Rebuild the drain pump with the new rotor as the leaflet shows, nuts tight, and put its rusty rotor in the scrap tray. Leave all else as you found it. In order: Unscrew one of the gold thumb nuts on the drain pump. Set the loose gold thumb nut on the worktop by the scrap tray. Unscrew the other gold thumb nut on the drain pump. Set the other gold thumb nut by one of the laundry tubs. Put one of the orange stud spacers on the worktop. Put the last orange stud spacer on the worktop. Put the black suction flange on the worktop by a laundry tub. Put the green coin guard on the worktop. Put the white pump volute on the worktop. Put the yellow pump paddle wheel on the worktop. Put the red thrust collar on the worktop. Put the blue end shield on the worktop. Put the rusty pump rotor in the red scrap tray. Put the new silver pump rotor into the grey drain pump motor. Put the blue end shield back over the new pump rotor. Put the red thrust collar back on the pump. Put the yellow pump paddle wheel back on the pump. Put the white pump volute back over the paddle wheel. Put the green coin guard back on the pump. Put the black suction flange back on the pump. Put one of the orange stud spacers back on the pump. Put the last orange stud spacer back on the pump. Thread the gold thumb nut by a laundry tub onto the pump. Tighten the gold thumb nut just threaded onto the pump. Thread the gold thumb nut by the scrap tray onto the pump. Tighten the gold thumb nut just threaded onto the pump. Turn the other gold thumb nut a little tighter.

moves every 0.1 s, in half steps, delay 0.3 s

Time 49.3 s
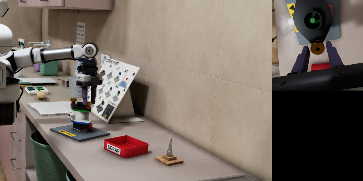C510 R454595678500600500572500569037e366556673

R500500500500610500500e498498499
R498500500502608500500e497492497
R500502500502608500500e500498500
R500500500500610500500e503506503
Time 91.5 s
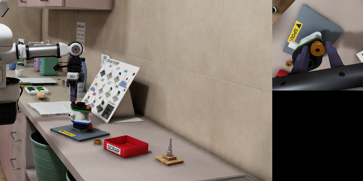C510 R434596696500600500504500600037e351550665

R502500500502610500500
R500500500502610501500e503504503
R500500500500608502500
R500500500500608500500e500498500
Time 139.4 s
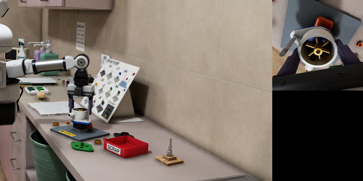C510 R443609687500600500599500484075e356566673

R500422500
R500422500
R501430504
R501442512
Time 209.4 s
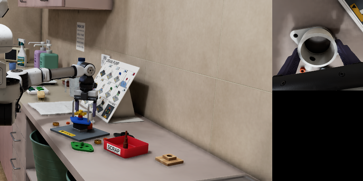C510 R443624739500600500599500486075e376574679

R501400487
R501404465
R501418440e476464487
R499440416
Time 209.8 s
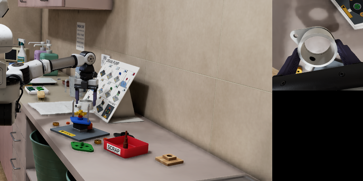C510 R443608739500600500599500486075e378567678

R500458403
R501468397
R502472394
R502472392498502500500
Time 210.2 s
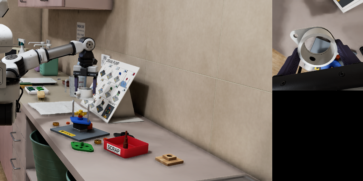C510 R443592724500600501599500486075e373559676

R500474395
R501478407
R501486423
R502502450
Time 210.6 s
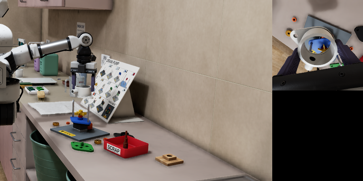C510 R443585702500600501599500485075e364554672

R502516475498500499500
R500516492
R500506498
hold
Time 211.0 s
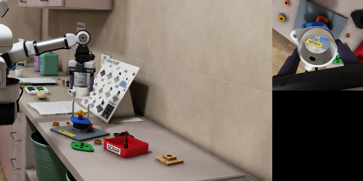C510 R444584688500600501599500485075e360551669

hold
R500508500
R500516500
R500518500
R500520500
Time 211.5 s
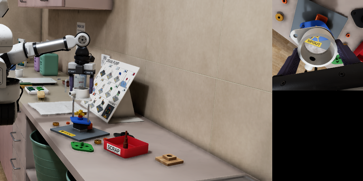C510 R444585687500600500599500485075e359552669

R500530500
R500542502
R500554500
R500562500e494536510
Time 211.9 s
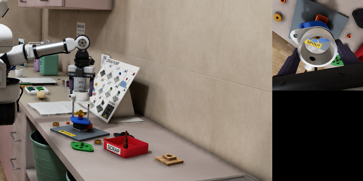C510 R444589687500600500599500485075e359554670

R500560500
R500552500
R500538500
R500524500
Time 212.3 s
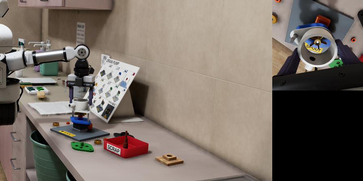C510 R444600687500600500599500485075e357560671

R500512500
hold
hold
R500504500500500500515
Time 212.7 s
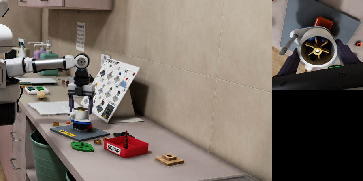C510 R444609687500600500599500485075e356564672

R500502500
hold
hold
hold
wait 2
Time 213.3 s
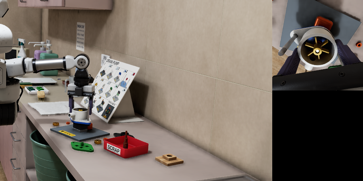C510 R444609687500600500599500485078e356564672

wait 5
R500482500
R500460500
R500434500
R501418496
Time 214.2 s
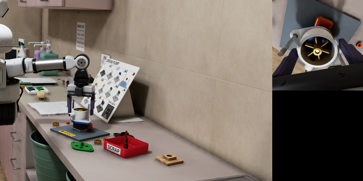C510 R444609687500600500599500485090e356564672

R506430474
R511456452500500500460
R514490426500500500460
R516514407498500500460
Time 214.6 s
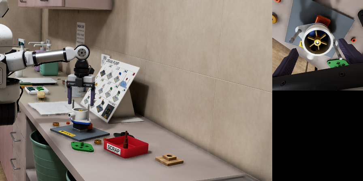C510 R444596687500600500599500485090e358558671

R517524397
R519528394498500500460e520496505
R519534396500500500462
R519544402
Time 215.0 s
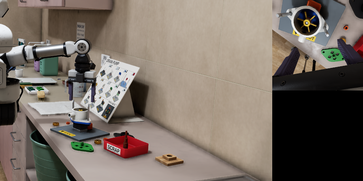C510 R447592672500600500599500485078e359553670

R515562414
R513576429
R510586450
R507584469
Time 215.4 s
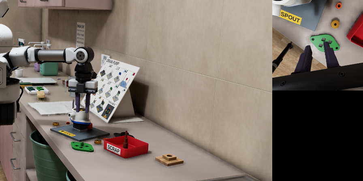C510 R451600650500600501599500485025e364551671

R502566485e514532515
R501542496e507526511
R500520500e501510504
hold
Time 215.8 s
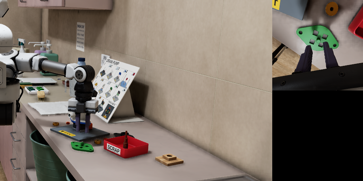C510 R453618638500600501599500485025e371554673

hold
hold
hold
R500512500
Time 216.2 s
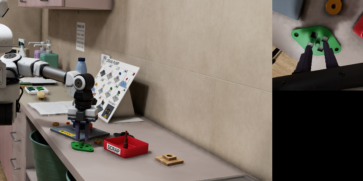C510 R453623637500600500599500485025e372557675

R500522500
R500524500498500500500
R500520500498500500475
R500512500
R500506500
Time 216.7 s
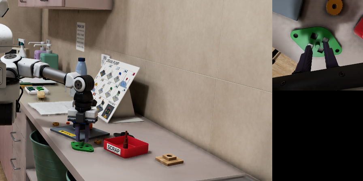C510 R453626637500600500599500485025e372558675

hold
hold
hold
hold
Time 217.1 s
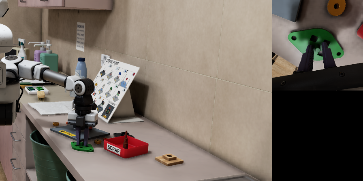C510 R453629637500600500599500485012e372560676

hold
R500492500
R500480500
R500454500
R499428502
R499406504
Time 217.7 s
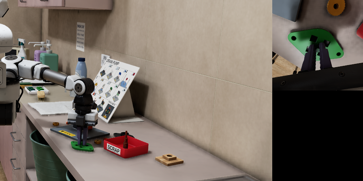C510 R453627637500600499599500485010e372559676

R498396509e494480491
R495400530e488494495
R491412554e477494491
R485430578e469498491
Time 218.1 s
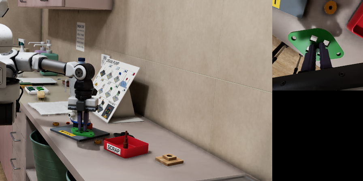C510 R453610638500600500599500485010e370553673

R483450595
R481464604
R479468606
R479468606
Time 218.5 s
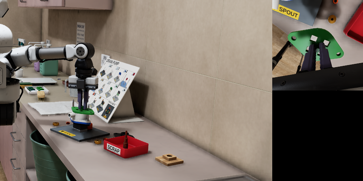C510 R450593651500600499599500485010e366552671

R481470604
R484486591
R487504573504500499500
R492520543e494504500
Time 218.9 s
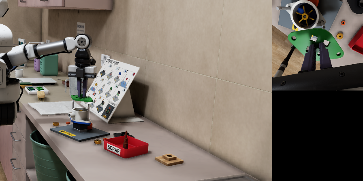C510 R446586674500600499599500485010e361554671

R498528517e496502499
R501520504e496502499
hold
hold
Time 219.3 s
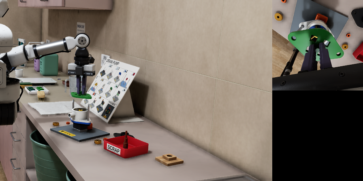C510 R444587687500600500599500485010e360555671

R500500500
R500502500
R500508500
R500514500
R500516500
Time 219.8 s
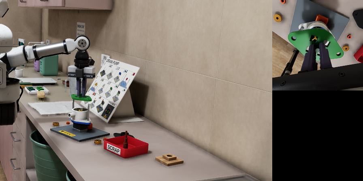C510 R444589687500600500599500485010e359555671

R500518500
R500522500
R500528500
R500532500
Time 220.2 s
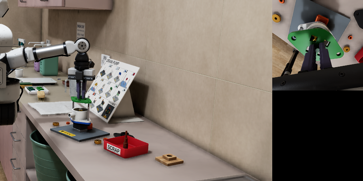C510 R444592687500600500599500485010e358557671

R500534500
R500528500
R500518500
R500510500
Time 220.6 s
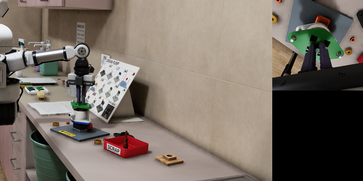C510 R444598687500600500599500485010e358559672

hold
hold
R502504500500500500515
R500502500
hold
